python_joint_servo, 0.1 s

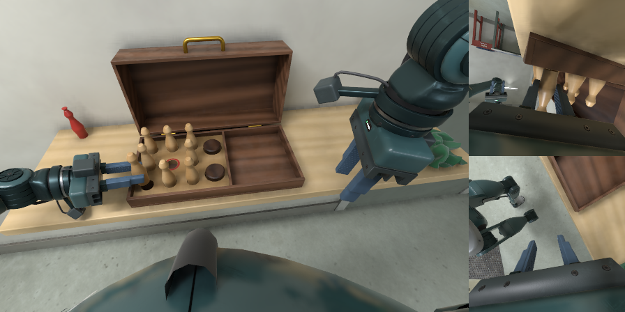R joints 75 63 -51 141 105 -106 7, 279 -213 1040, 2 8 -100, 95 -32 -1, 42. L joints 37 67 -61 103 153 -40 83, 439 166 923, 24 -94 -24, 97 24 0, 30. Torso joints 390. Base. Head -8 48. Camera 107 -11 1316, 66 -9 -74, -14 -99 0
right.servo_j([1.303, 1.108, -0.898, 2.468, 1.840, -1.848, 0.129])
right.gripper.move(0.042)
left.servo_j([0.649, 1.167, -1.059, 1.796, 2.667, -0.706, 1.445])
left.gripper.move(0.030)
torso.move(0.390)
base.move(0.000, 0.000, 0.000)
head.move(-0.139, 0.836)

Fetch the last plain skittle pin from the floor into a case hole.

left.servo_j([0.642, 1.157, -1.061, 1.791, 2.664, -0.702, 1.437])
left.gripper.move(0.023)
head.move(-0.141, 0.835)
